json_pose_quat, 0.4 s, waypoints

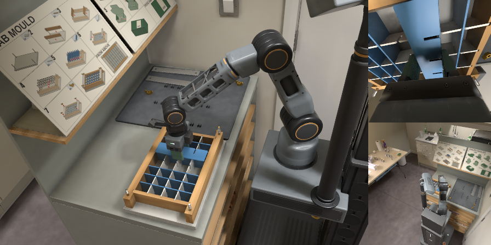R 428 197 87, 1 -3 -100, 5 -100 3, 49. Base. Camera 18 934 968, 34 -66 -67, -92 -37 -10
{"arm": {"position": [0.428, 0.197, 0.087], "rotation": [0.016, 1.000, 0.025, 0.003], "gripper": 0.049}, "base": [0.000, 0.000, 0.000]}

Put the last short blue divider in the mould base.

{"arm": {"position": [0.428, 0.197, 0.086], "rotation": [0.017, 1.000, 0.025, 0.003], "gripper": 0.062}}
